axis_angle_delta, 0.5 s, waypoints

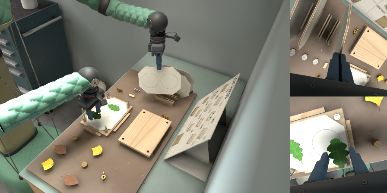R 643 67 102, -1 0 -100, -1 -100 0, 43. L 800 379 236, 19 -14 -97, 30 -93 19, 3. Base. Camera 1178 -439 888, -35 64 -69, 86 51 3

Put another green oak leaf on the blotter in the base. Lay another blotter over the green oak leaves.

right position: 0.9 3.0 -4.1; rotation: 0.19 -0.55 0.81 1.2; gripper: 4.0
left position: -4.4 -4.8 1.2; rotation: -0.41 -0.43 0.80 22.1; gripper: 0.0
base: 0.0 0.0 0.0
